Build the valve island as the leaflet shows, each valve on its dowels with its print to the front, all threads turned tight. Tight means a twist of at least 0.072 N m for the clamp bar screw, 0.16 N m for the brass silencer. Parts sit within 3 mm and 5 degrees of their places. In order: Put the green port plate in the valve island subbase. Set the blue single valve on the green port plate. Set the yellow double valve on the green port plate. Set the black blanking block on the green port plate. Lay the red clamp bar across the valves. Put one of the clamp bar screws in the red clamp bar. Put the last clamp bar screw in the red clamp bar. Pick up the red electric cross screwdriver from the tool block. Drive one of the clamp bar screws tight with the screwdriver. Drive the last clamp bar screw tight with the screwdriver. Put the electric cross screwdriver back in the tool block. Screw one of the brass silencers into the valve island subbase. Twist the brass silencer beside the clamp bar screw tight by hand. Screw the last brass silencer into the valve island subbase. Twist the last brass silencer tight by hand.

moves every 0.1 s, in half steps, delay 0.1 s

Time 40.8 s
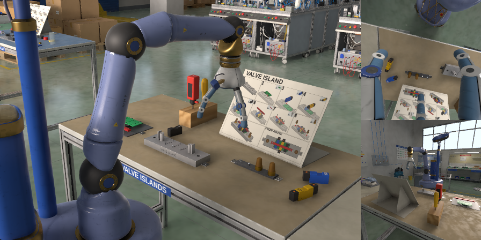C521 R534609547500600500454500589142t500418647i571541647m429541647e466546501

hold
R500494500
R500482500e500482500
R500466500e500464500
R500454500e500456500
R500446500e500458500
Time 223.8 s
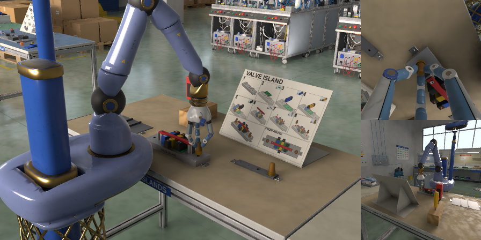C521 R516659607500600500409500542013t500484647i513507646m488507646e471530588

R500504500
R500504500
R500504500t501512494m510493494
R500500500t501514493i485489490m513492492
Rt501515493i484489490m514491492
Rt501514493
Rt501514493
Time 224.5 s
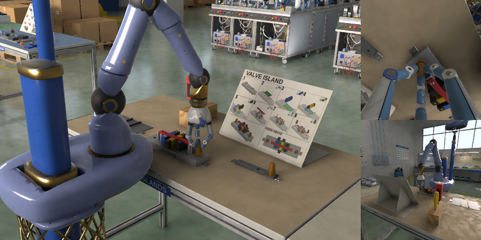C521 R516660607500600500409501542013t500484647i513507646m489507646e472531589

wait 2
R500500500500548500500
R500500500501596501500t501512495i487491492m509494495
R500500500501610501500t501512494i486490491m510493494
R500500500501610501500t501514493i485489490m512492492
R500500500500612500500t501515492i483488489m514490491
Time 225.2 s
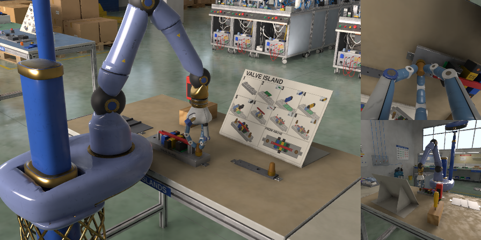C521 R516660607500600500466500594013t500484647i513507646m488507646e471531592

R500500500500612500500t501516492i482488488m515490490
R500500500500612500500t501516492
R499500499501614501500t501516492
R499500499503612500500
R497500500500610500500
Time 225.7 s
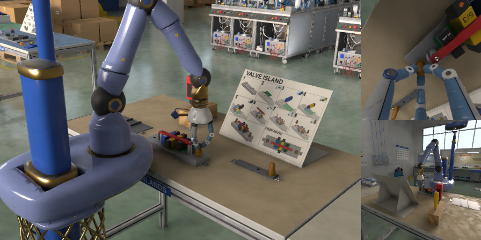C521 R517660607500600501566500575013t500484646i513507646m489507646e469531596

R497500500500612500500
R499500501500612500500e490504527
R499500501501612501500
R499500501501612501500
R499500501500612500500
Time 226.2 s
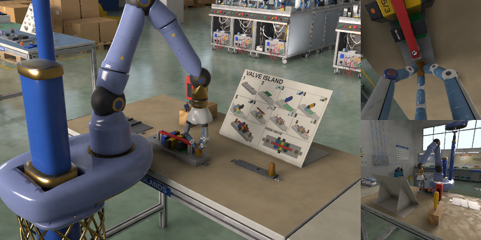C521 R517660607500600500597500477013t500485646i513507646m488507646e467532602

R497500503500612500500t501515492
R497500503500610500500t501515492
R497500503501612501500t501515492m515489490
R497500503501612501500t501515492e489510537
R497500503500610500500t501515492
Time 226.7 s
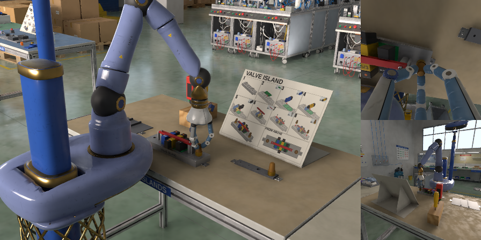C521 R516660607500600501526501403013t500485646i513507646m489507646e465534610

R497500503500610500500t501515492m514488491
R497500503500612500500t501515492
R499500504500612503500t501515492
R499500504501612501500t501515492
R499500504500612500500t501515492
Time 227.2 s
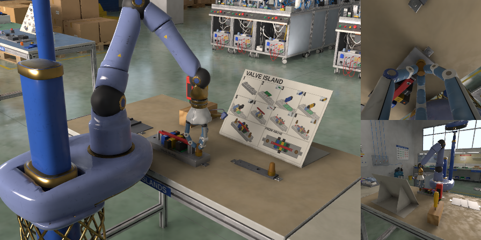C521 R516660607500600500427500431013t500485646i513507646m489507646e461538621

R500500503500602500500t501515492
R500500503501564501500t502515492m513489491
R499500501501522501500t502515492
Rt502515492i481489488
Rt502515492
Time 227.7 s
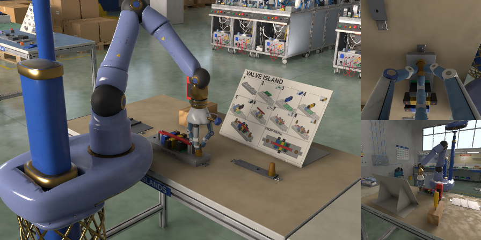C521 R516660607500600501403500475013t500485646i514506646m489507646e460542627

Rt501512494i485491491m509491493
R500498503t500504498i495497497m503497498
R501498501500496500500t500499500i501500500m499500500
R501494501500480500500t500499500i501500500m499501500
R500490500500458500500t500498500i501500500m498501500
R500494500500426500500
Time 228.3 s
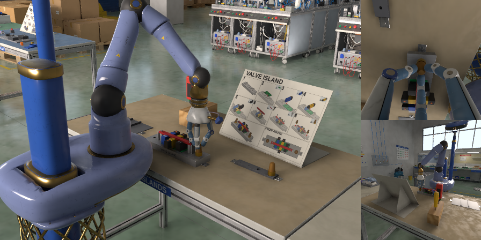C521 R516659607500600501408500460017t500483647i516508647m488508646e460540625

R500498500499400499500t500499500i500500499
R500498500499390499500
R500498500500390500500
R500500500500392500500
R500500500500388500500
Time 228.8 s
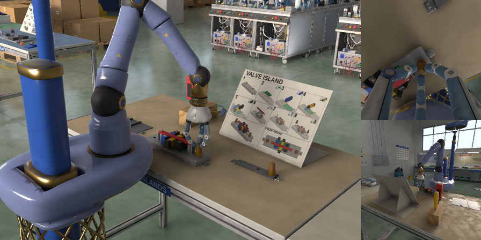C521 R516659607500600500486500401019t500482647i516508646m487508646e463535614

R501498499501390499500
R501498499501390499500
R500498500500390500500
R500498500499390499500
R500500500499390499500m501500499
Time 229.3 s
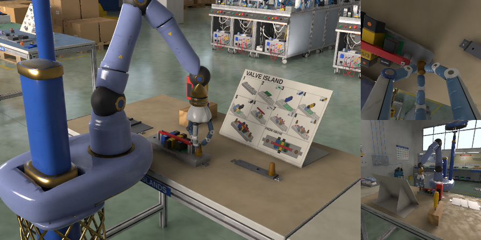C521 R516658607500600500580500440019t500482647i516508646m486508646e465532604

R500500500500390500500m502500499
R500500500500388500500
R500500500500390500500
R500498500500390500500
R501498501500390500500m503499500
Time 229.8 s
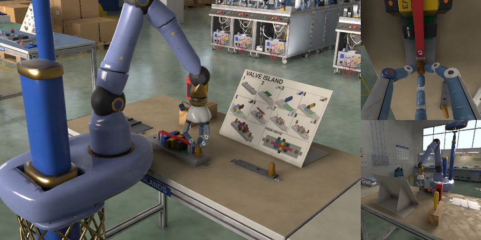C521 R516658607500600500591500540019t500482647i516508646m486509646e467531598

R500500500500390500500
R500500500499390499500
R500500500499388499500
R500500500499390501500
R500500500499390501500m501500499
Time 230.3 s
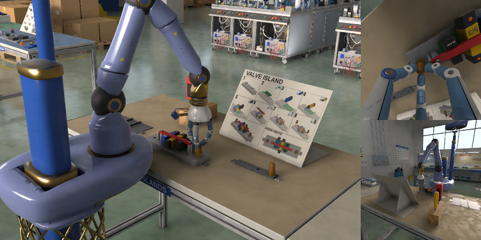C521 R516658607500600500509500600018t500482647i516508646m487508646e469530593

R499500499500390500500
R499498499500390500500
R500500500500392500500
R500506500500398500500
R500510500499412499500m499500500
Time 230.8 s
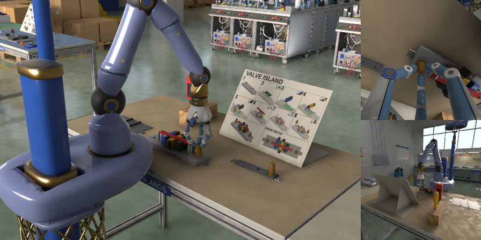C521 R516659607500600500419499559018t500482647i516508646m488508646e471530589

R500506500499448499500
R500502500500484500500
hold
hold
Rt500503500i498500501m501499501
Rt500505500i496499501m503498501
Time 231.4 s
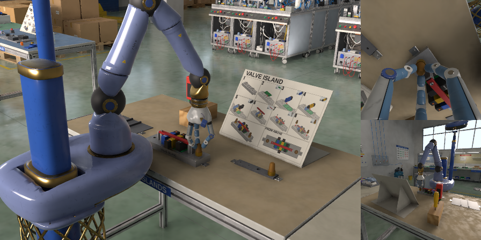C521 R516660607500600500408500538018t500482647i516508646m487508646e472531588

Rt500505500
Rt500499500i495497500m499500500
Rt500504498i494497497m505496497
Rt500510495i488493493m513492493
Rt500513494i487493491m515491491
Ri487493492m514492492
R500500500500508500500
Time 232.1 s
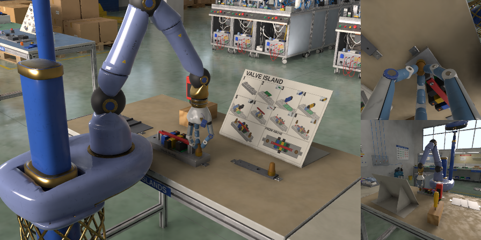C521 R516660607500600500408500538013t500485647i513507646m488507646e472531588

R500500500500546500500e494500514
R499500499500588500500t500511495
R499500499500606500500i486492492m514491492
R500500500501610501500t500513493i484491490m515490490
R500500500501610501500t500515492i483490489m517488488
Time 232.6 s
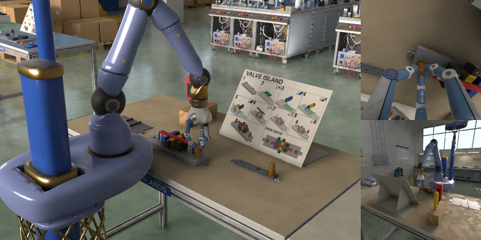C521 R516660607500600500461500592013t500485646i513507646m489507646e470531592

R497500500500610500500i482490488m518488488
R497500500500610500500
R497498500501610501500i482490489
R499498501501610501500
R499500501500610500500
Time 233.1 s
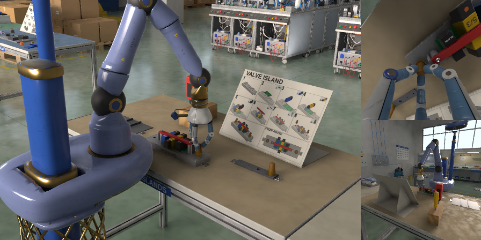C521 R517660607500600500552500586012t500485646i513507646m488507646e469531596

R499500501500610500500e490502527
R497498503501610501500
R497500503501612501500
R497500503501608501500
R497500503500610500500
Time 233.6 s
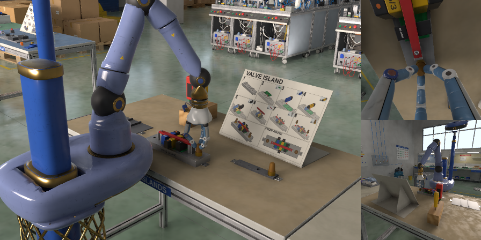C521 R516660607500600500599500486013t500486646i513507646m488508646e467532603

R497500503500610500500
R499500504501610501500
R499500504501610501500
R499500504500610500500e488510538
R500500503500610500500
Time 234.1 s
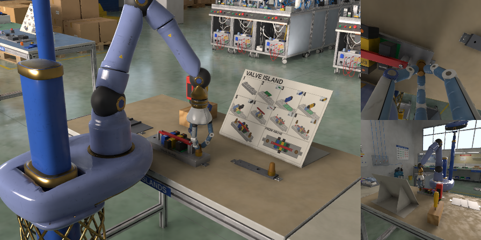C521 R516660607500600500536500407013t500486646i513508646m489508646e464534611

R500500503501610501500
R500500503501608501500m517486488
R500500503500610500500
R500500503500602500500
R500500503500564500500
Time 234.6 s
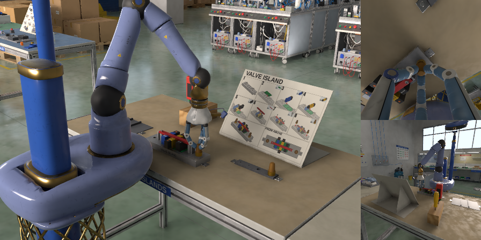C521 R516660607500600500439500421013t500486646i513508646m489508646e462538621

hold
hold
R499500501500500500500
hold
hold
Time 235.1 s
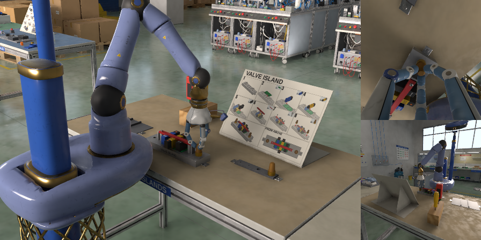C521 R516660607500600500431500428013t500485646i514507647m489508646e461539623

Rt500511495i486492492m513490492
Rt500504499i495497498m505496498
Rt500499500i501500500m499500500
R500500503i501501500m499501500
Rt500498499i501501499m498501499
hold
Rm499500500
hold
R500498500500496500500
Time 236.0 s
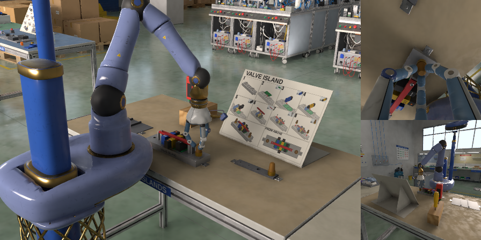C521 R516660607500600500431500427019t500483646i516509646m486509646e461539623

R500496500500480500500
R500492500500458500500
R500494500500430500500
R499498499500406500500
R501498499500394500500
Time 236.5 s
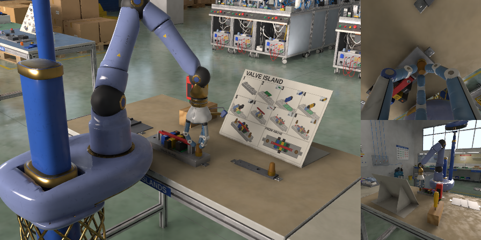C521 R516659607500600500467500406019t500483646i516509646m486509646e462536616

R500498500500392500500
R500498500500392500500i500499500
R500500500500392500500
R501500499501394499500
R500498500501394499500
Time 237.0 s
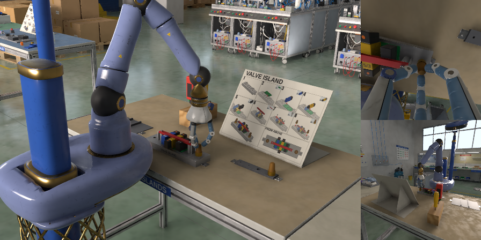C521 R516659607500600500564500423019t500483646i516508646m486509647e465532606

R500498500499392499500
R500500500499394499500m501501499e504498484
R500500500500394500500i500501500
R500498500500392500500
R500498500500392500500
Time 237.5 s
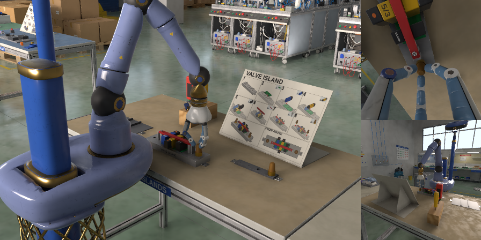C521 R516659607500600500599500516019t500483646i516509646m485510646e466531600

R500500500500392500500
R500500500500394500500m500499500
R500500500500392500500
R500498500499392499500
R500498500499394499500
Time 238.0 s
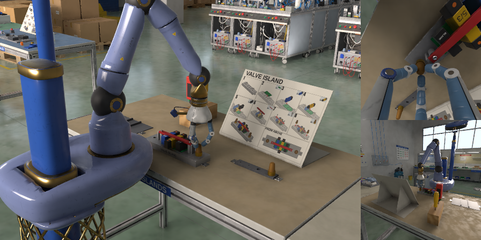C521 R516659607500600501537500593019t500483646i516509646m486509646e468530595

R500500500500394500500m499500500
R501500499500392500500
R501500499499392499500t500499501
R500500500499394499500m499500501
R500504500499400501500
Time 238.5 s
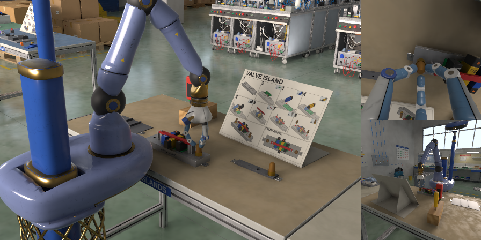C521 R516659607500600500439500579020t500482646i516509646m485509646e470530591

R500508500500412500500
R500508500500448500500
R499502499500484500500
hold
R500500500500500500500
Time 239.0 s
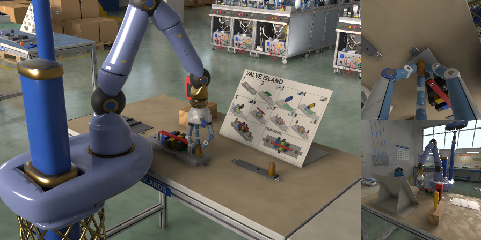C521 R516660607500600500408500539021t500482647i516509646m484509647e472531589

Rt500503500i498499501m503498500
Rt500505500i496498501m505497500
Rt500505500i496498500
Rt500500499i495497499m501499499
Rt500504498i495497497m506497497
Rt500510495i488493493m513493493
Rt500513494i486492491m515491491
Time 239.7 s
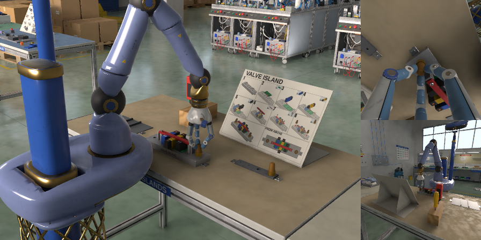C521 R516660607500600500408500539013t500485647i513507647m488507647e472531589

Ri487492492
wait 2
R500498500500508500500
R500498500500546500500
R500500500500588500500
R500500500500608500500t500512494i486492492
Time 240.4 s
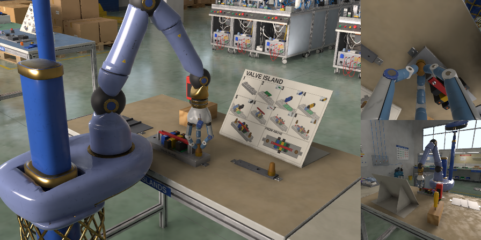C521 R516660607500600500427500568013t500485646i513507646m488507646e471531591

R500498500500610500500t500514493i484491490m516489490
R500498500500610500500t500515492i482490489m518488488e492500523
R500500500500610500500t500516492i481490488
R499500501501610501500
R497498500501610501500i481490489m518488488
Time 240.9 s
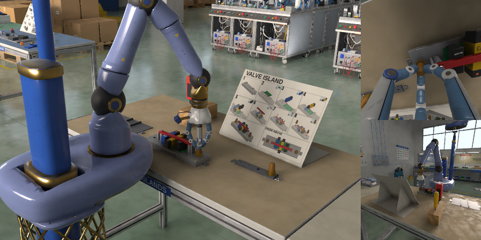C521 R516660607500600500523500597013t500485646i512507646m488507646e470531596

R499498501500610500500
R499500501500610500500
R499500501500610500500
R499498501501610501500e489504526
R499500501501610501500
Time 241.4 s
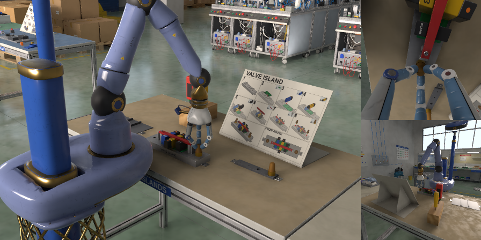C521 R516660607500600500596500528013t500485646i512507646m488507646e468532602

R497500503500610500500
R497500503500610500500
R499500501500610500500
R499500501501610501500
R499500501501608501500
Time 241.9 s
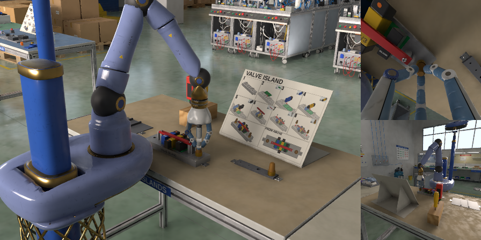C521 R516660607500600500571500429013t500486646i512508647m488508647e465534609

R497500503500608500500
R497500503500610500500e486514543
R499500501501610501500i482488488m518486488
R499500501501610501500
R499500501499610501500
